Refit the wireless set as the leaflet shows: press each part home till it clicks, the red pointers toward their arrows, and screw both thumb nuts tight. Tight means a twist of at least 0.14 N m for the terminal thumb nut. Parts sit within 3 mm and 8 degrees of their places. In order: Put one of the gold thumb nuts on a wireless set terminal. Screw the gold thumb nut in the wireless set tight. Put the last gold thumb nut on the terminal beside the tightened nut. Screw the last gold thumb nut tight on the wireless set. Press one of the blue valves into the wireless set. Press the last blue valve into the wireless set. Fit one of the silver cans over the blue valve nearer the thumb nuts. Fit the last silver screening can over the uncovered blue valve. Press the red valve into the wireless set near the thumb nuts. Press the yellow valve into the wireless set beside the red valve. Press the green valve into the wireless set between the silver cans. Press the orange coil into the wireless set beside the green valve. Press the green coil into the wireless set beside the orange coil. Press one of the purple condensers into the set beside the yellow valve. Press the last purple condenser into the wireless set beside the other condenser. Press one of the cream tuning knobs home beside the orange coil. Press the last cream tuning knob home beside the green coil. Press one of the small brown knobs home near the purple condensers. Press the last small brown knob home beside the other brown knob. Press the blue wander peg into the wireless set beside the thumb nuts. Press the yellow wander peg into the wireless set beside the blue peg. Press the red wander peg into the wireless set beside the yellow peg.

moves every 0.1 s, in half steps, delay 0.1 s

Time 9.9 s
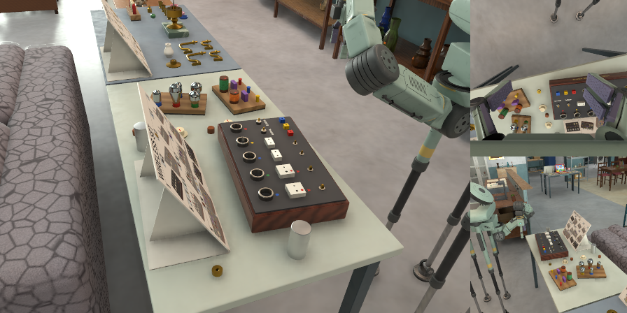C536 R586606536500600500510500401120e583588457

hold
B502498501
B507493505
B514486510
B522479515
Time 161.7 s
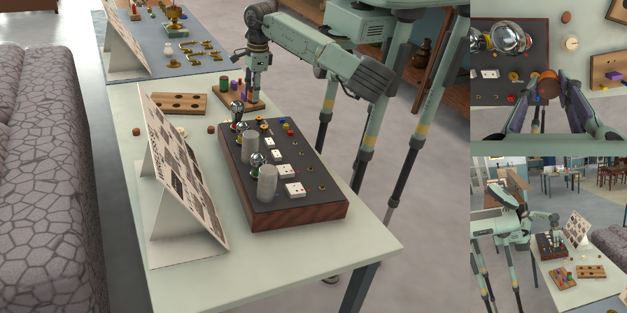C536 R521639517499600501478499598034e596598464

R537500367498506499500e611494525
R536500369498506499500e597484532
R537502367498506499500e579492529
R537500367498506499500e561508520
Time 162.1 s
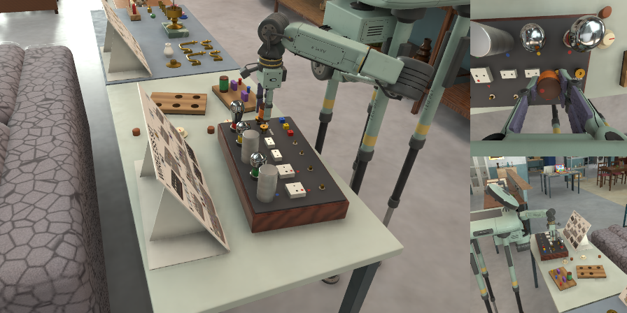C536 R529639489500600501483499598034e617596470

R537504367498506499500e548496523
R535518373496506499500e537498518
R533534381496506499500e527516507
R525542412
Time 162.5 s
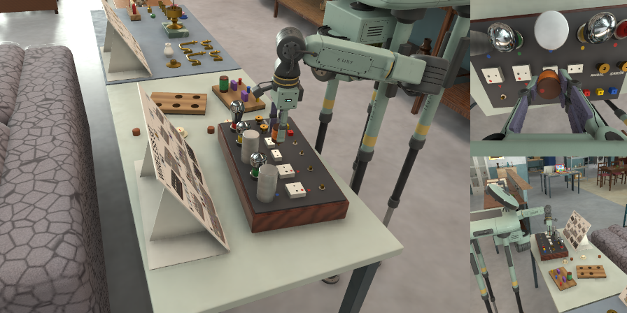C536 R536641466500600501486499599034e624597472

R516540440498502499500
R508524471
hold
R500502500
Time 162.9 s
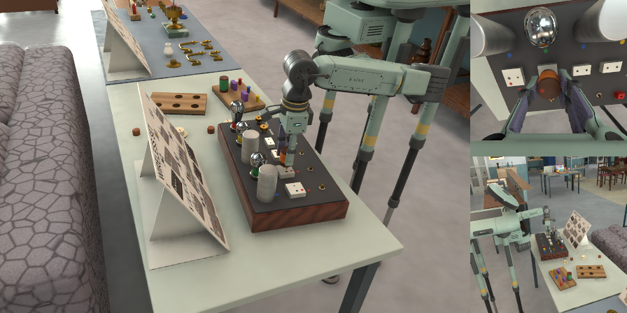C536 R539648452500600500488500599034e626602472

hold
hold
R500502500
R499506502
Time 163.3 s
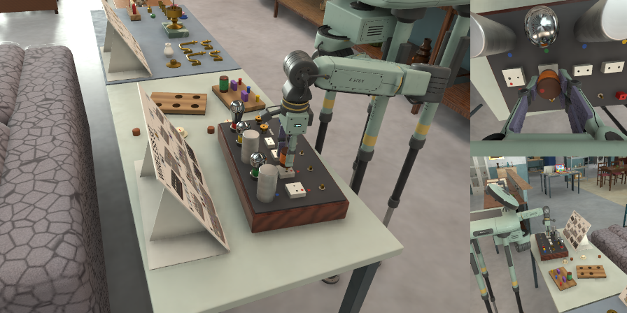C536 R539648452500600500489500599034e626602472

R499508502
R500510500
R500510500
R500510500
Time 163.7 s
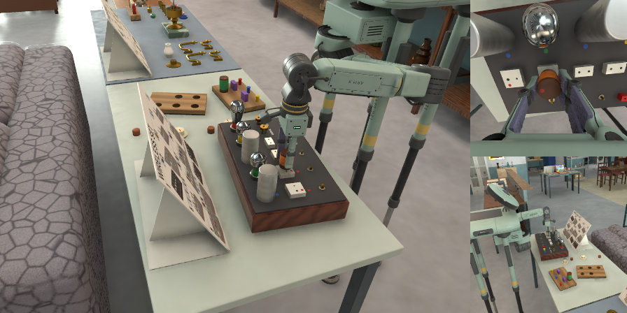C536 R539650452500600500488500599034e626603472

R500508500
R500508500
R500510500
R500510500
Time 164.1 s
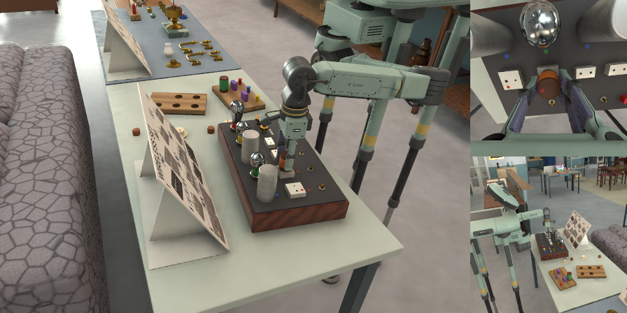C536 R539652452500600500488500599034e627603472

R500510500
R500510500
R500506500
R500502500
R500500500
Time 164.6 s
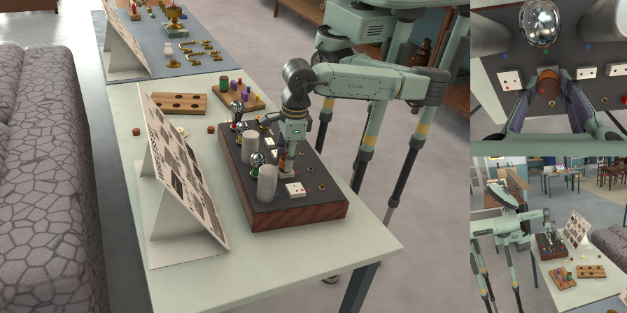C536 R540652452500600500488500599034e627604472

hold
hold
R500500500500500500515
R500500500500500500510
hold
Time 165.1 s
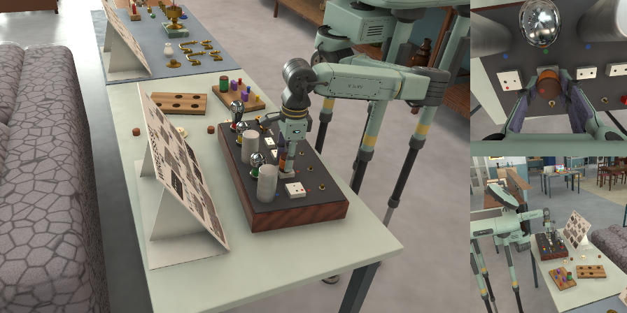C536 R539652452500600500488500599038e627604472

hold
R500496500500500500510
R500488500
R500474500
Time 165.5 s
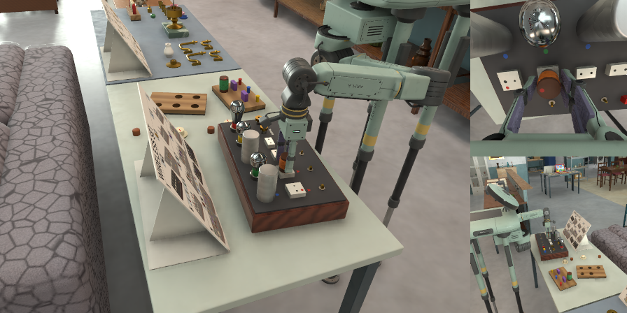C536 R540651452500600500488500599048e627604472

R499454502
R498440506
R492442521
R486456546
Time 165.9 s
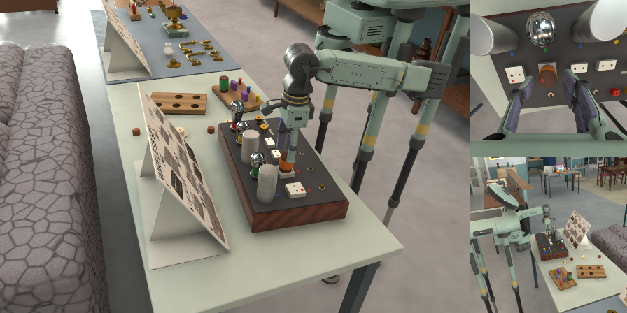C536 R539641454500600500488500599054e625598473

R474476582500498500500
R467490611500496500500
R463498627500494500500
R460500630
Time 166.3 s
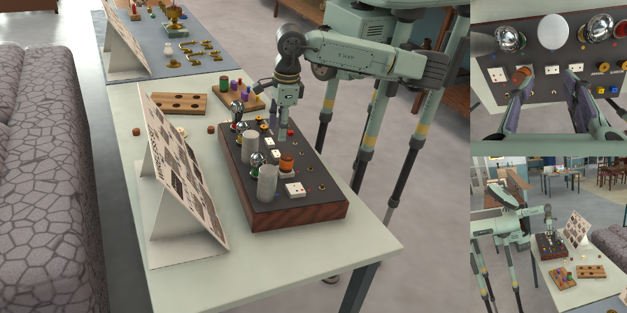C536 R533637475500600499486501599054e622592473

R460502630502496501500
R459502632502496501500e435474487
R461500634502494501500e416488480
R458500636e394504472
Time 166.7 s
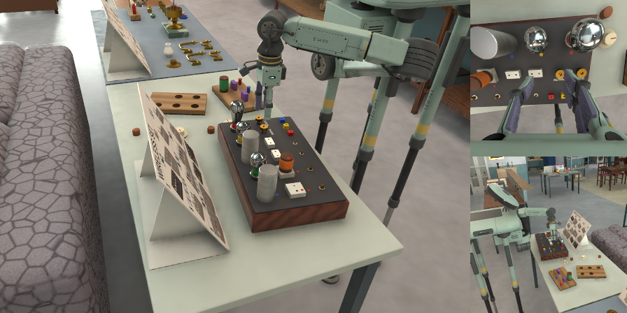C536 R524637502500600499483501599054e608586471

R459500634504496501500e382504477
R459500634504494501500e365502487
R458500636502494501500e351498500
R459502634502496501500e339506514
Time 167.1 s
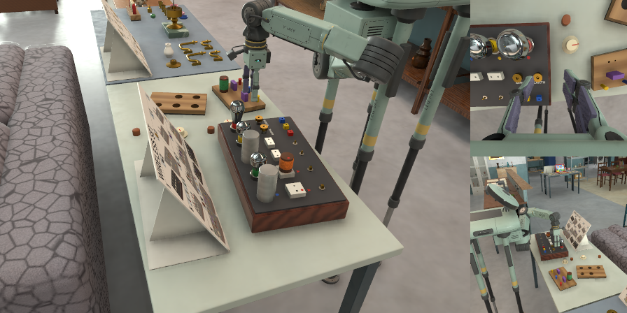C536 R516637530500600499479501598054e580586468

R459502634502496501500e340504528
R458500636502496501500e337506546
R459500634502496501500e347504563
R459504634502496501500e352512577
